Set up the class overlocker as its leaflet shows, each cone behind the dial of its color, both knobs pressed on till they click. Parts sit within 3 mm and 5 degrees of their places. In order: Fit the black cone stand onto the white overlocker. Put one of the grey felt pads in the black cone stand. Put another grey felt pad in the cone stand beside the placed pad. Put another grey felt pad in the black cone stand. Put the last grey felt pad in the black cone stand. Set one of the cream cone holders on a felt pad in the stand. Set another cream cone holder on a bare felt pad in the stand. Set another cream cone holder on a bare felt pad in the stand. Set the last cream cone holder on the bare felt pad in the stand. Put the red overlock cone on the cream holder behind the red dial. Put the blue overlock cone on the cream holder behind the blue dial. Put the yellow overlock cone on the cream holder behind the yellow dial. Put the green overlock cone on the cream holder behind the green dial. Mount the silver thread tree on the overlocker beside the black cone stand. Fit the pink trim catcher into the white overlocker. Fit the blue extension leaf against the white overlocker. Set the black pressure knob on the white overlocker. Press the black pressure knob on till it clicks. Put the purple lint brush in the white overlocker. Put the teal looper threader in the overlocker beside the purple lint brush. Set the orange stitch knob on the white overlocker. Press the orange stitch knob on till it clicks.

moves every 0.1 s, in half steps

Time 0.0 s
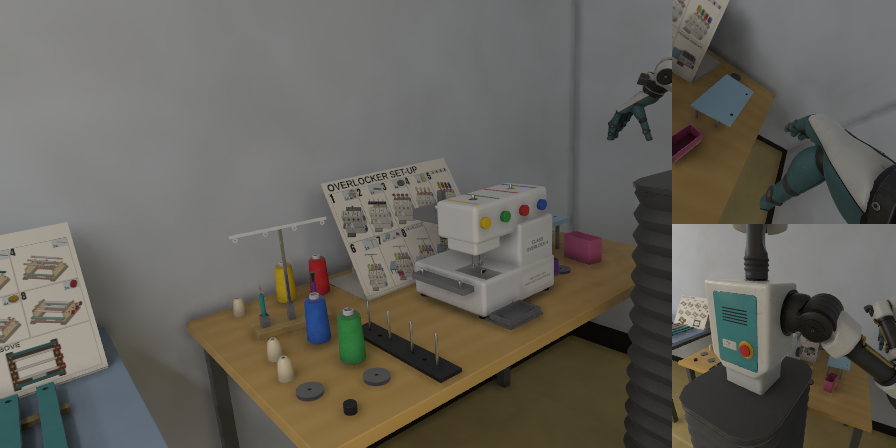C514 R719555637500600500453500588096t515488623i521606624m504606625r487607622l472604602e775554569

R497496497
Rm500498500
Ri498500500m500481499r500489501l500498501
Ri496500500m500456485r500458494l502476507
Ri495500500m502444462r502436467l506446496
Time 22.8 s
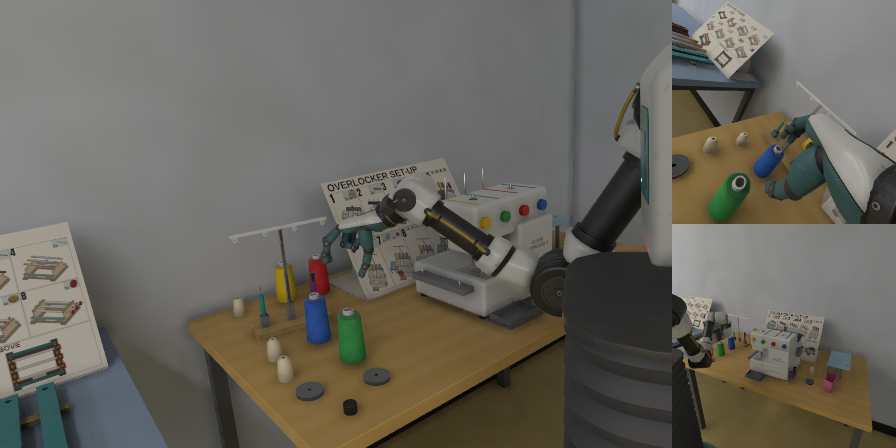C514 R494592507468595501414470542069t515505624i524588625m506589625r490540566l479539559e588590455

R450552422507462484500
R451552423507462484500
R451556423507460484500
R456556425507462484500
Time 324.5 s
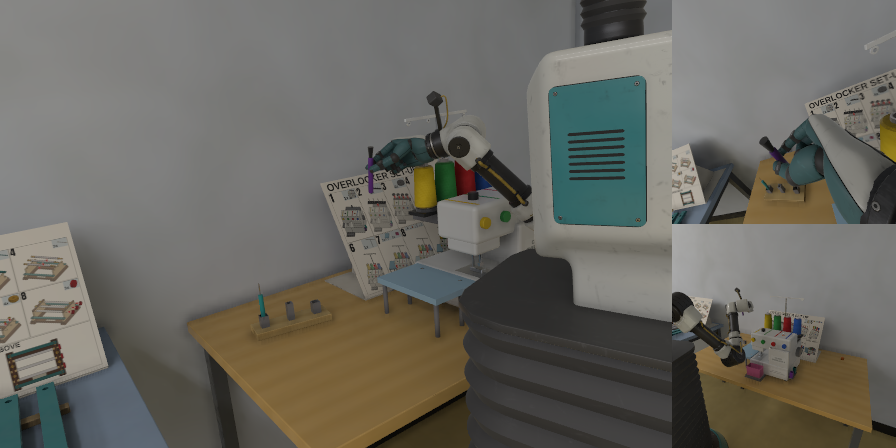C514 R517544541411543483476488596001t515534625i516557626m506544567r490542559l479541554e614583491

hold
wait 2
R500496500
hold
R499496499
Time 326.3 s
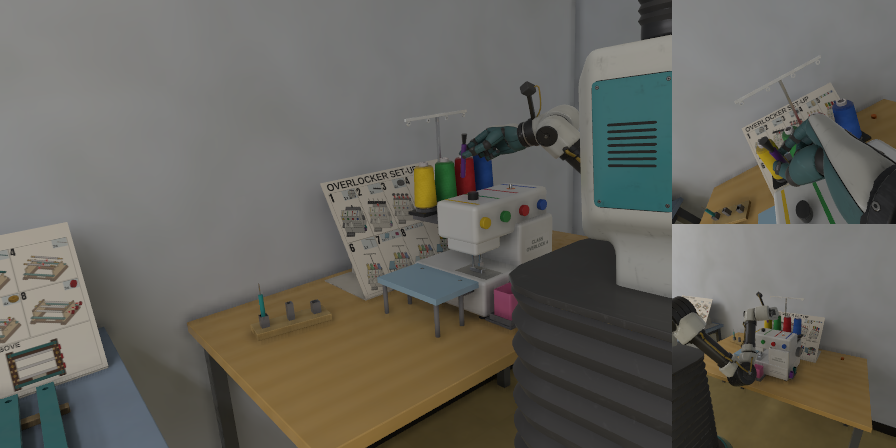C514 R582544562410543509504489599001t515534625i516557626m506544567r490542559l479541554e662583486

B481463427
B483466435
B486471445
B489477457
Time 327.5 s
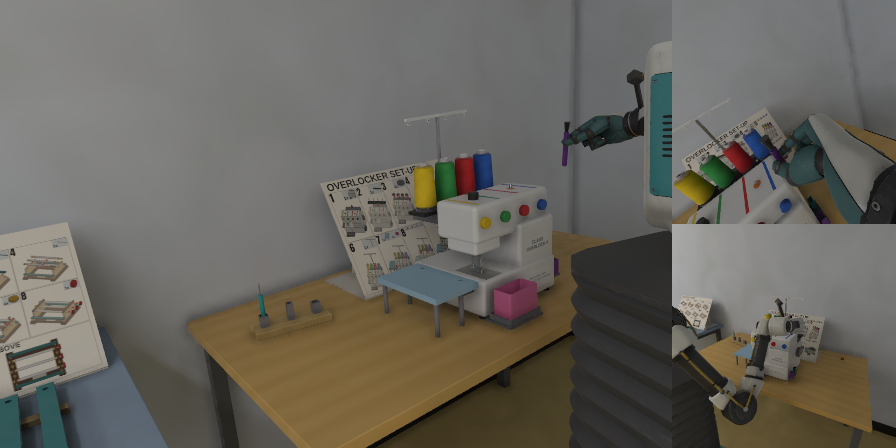C514 R640544564415543531528488595001t516535624i516557626m506544567r490542559l479541554e698583471

hold
hold
R499506504499494499500
R502522510497486500500
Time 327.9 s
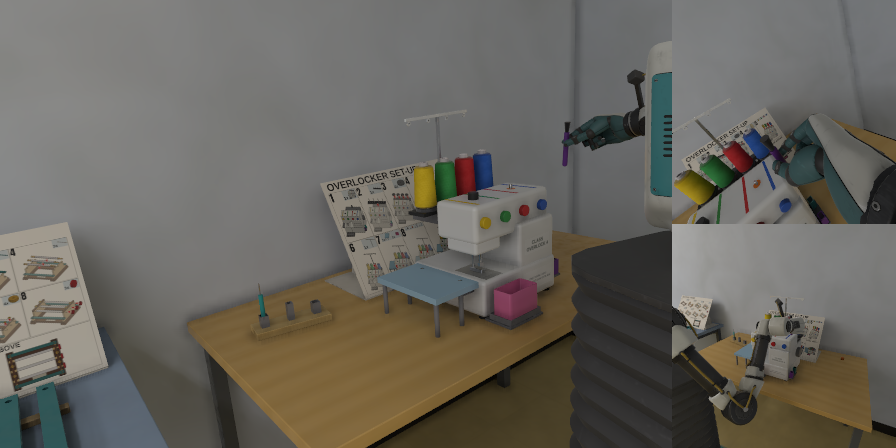C514 R640545564415543530527489596001t516535624i516557626m506544567r490542559l479541554e699583471

R506550522496478499500
R506576531494470500500
R504594534494468497500
R499596530496468499500
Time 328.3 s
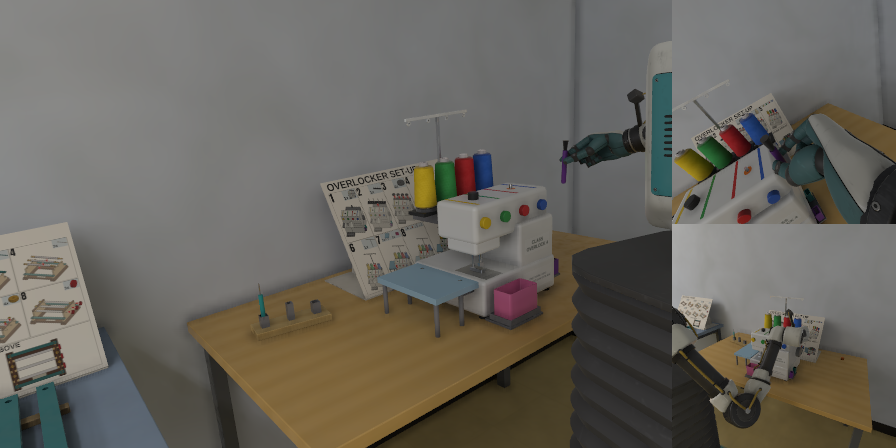C514 R641558569411544512509492599001t516535624i516557626m506544567r490542559l479541554e705579471

R494598524496470499500
R489598520494470497500
R485600516496470496500t500506498
R483602512496468496500
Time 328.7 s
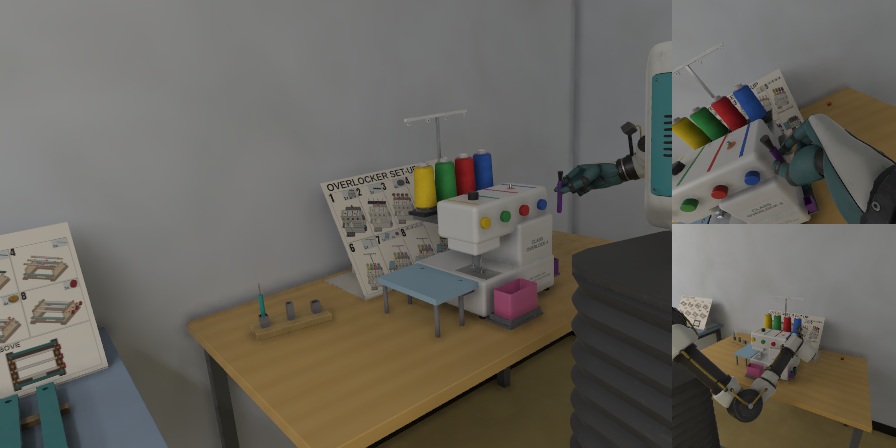C514 R639579573411545492489496599001t516535624i516557626m506544567r490542559l479541554e700579475

R480604509496466496500
R477602503496464496500
R479584499497468494500
R482564496497474494500
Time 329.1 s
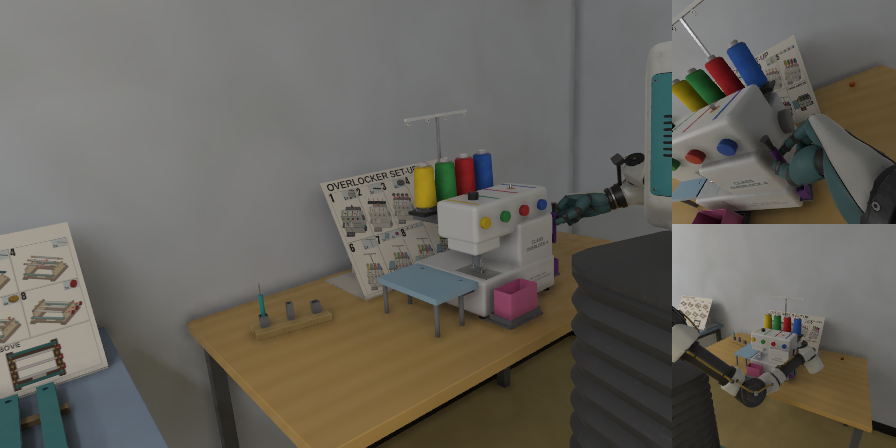C514 R636599574416546470466499594001t516534624i516557626m506544567r490542559l479541554e689577484

R490538496498486496500
R496522496
R500510497
hold
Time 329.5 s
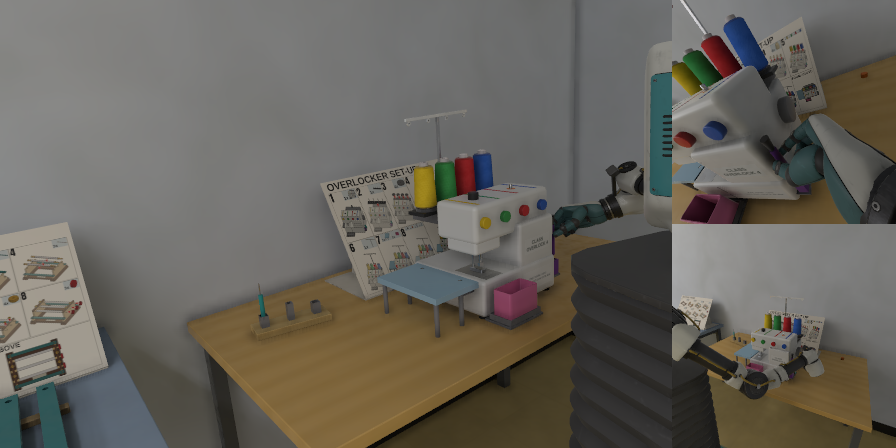C514 R635605573419547465460501592001t516535624i516557626m506544567r490542559l479541554e685575488

hold
hold
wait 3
R500496494
hold
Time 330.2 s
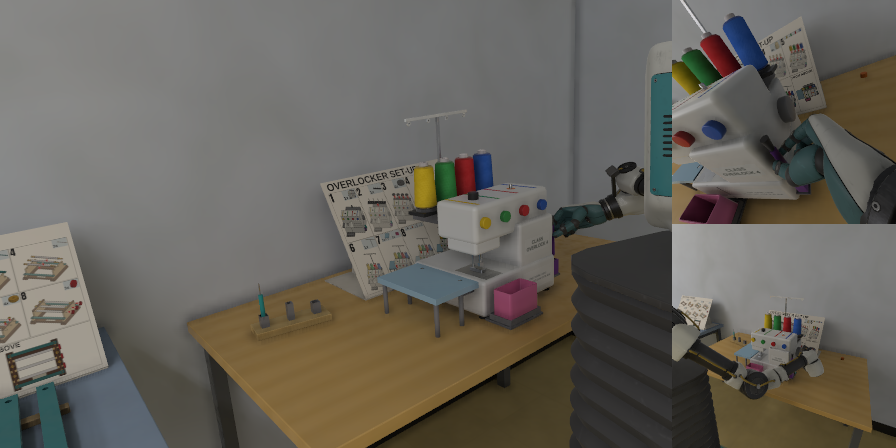C514 R635605573419547465461501592001t516535624i516557626m506544567r490542559l479541554e685575488

hold
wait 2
R500496497501498501500
R501498499503498503500
R504500498504500504500
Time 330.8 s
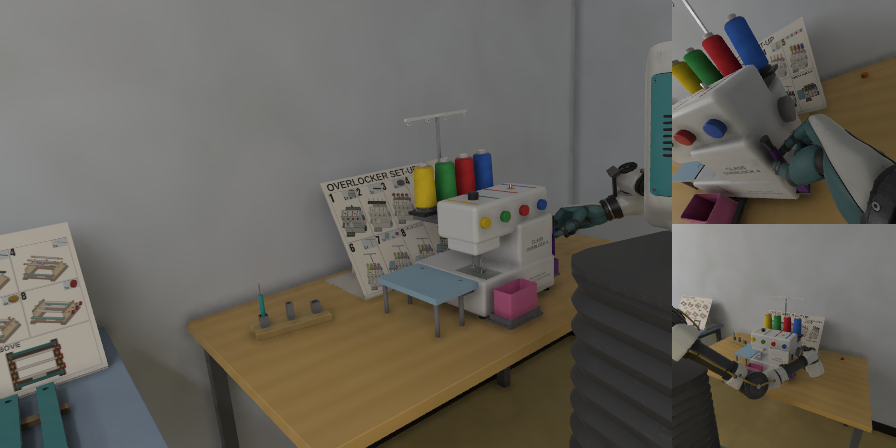C514 R635605573419547465460500592001t516535624i516557626m506544567r490542559l479541554e685575488

R504502498
R503506497501500501500
R500506497
R497508497
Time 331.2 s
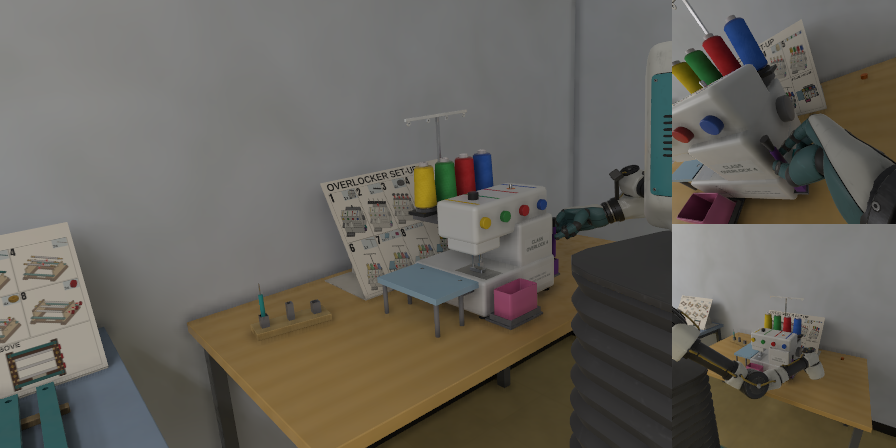C514 R636607573418546465460498592001t516535624i516557626m506544567r490542559l479541554e685575488

R497508497
R497506497
R500506497
hold
